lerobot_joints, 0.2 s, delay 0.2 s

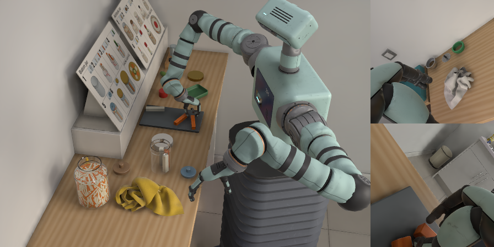R joints 72 77 -125 98 -85 73 3, 228 -432 34, 0 0 -100, -99 14 0, 14, tips 13 21 105, 13 57 105, 5 37 62. L joints -19 95 49 116 122 -96 54, 356 433 434, 0 0 -100, -100 0 0, 81, tips 13 10 103, 18 -89 104, 3 -90 105. Torso joints 373. Base. Camera 600 1329 1383, -15 -78 -61, -98 18 2
{"right_j1.pos": 71.7, "right_j2.pos": 76.8, "right_j3.pos": -124.6, "right_j4.pos": 98.5, "right_j5.pos": -85.4, "right_j6.pos": 72.6, "right_j7.pos": 3.2, "right_grip.pos": 17, "right_thumb_x.pos": 12.8, "right_thumb_y.pos": 20.7, "right_thumb_z.pos": 104.5, "right_index_x.pos": 13.0, "right_index_y.pos": 57.4, "right_index_z.pos": 105.3, "right_middle_x.pos": 5.2, "right_middle_y.pos": 36.8, "right_middle_z.pos": 62.4, "left_j1.pos": -18.8, "left_j2.pos": 94.7, "left_j3.pos": 48.8, "left_j4.pos": 115.7, "left_j5.pos": 121.7, "left_j6.pos": -95.9, "left_j7.pos": 54.2, "left_grip.pos": 100, "left_thumb_x.pos": 12.7, "left_thumb_y.pos": 10.3, "left_thumb_z.pos": 103.3, "left_index_x.pos": 17.8, "left_index_y.pos": -89.0, "left_index_z.pos": 104.3, "left_middle_x.pos": 3.5, "left_middle_y.pos": -89.5, "left_middle_z.pos": 105.3, "t1.pos": 373.1, "forward.pos": 0.0, "left.pos": 0.0, "turn_left.pos": 0.0}

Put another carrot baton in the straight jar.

{"right_j1.pos": 70.0, "right_j2.pos": 75.4, "right_j3.pos": -124.1, "right_j4.pos": 96.8, "right_j5.pos": -85.0, "right_j6.pos": 71.3, "right_j7.pos": 3.3, "right_grip.pos": 17, "right_thumb_x.pos": 12.9, "right_thumb_y.pos": 20.6, "right_thumb_z.pos": 104.5, "right_index_x.pos": 12.9, "right_index_y.pos": 57.0, "right_index_z.pos": 105.8, "right_middle_x.pos": 5.2, "right_middle_y.pos": 36.8, "right_middle_z.pos": 62.5, "left_j1.pos": -18.8, "left_j2.pos": 94.7, "left_j3.pos": 48.7, "left_j4.pos": 115.7, "left_j5.pos": 121.6, "left_j6.pos": -95.8, "left_j7.pos": 54.2, "left_grip.pos": 100, "left_thumb_x.pos": 12.7, "left_thumb_y.pos": 10.3, "left_thumb_z.pos": 103.3, "left_index_x.pos": 17.8, "left_index_y.pos": -89.0, "left_index_z.pos": 104.3, "left_middle_x.pos": 3.5, "left_middle_y.pos": -89.5, "left_middle_z.pos": 105.3, "t1.pos": 373.2, "forward.pos": 0.0, "left.pos": 0.2, "turn_left.pos": 0.0}
